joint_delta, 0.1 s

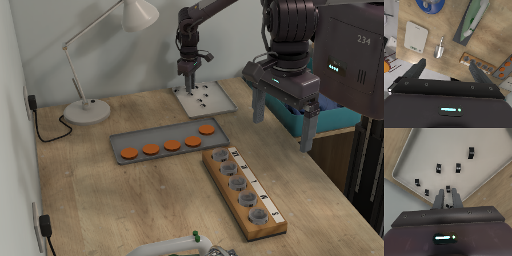R joints 72 110 -116 71 -51 18 -61, 113 -718 836, -1 1 -100, 89 46 -1, 19. L joints 144 6 -146 64 -85 67 122, 557 179 1269, 0 0 -100, 0 -100 0, 110. Torso joints 765. Base. Camera 1148 723 1774, -49 -68 -53, -81 59 -1

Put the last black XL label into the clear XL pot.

R504496484499517500507500 L500499499499500501500500 B500500500
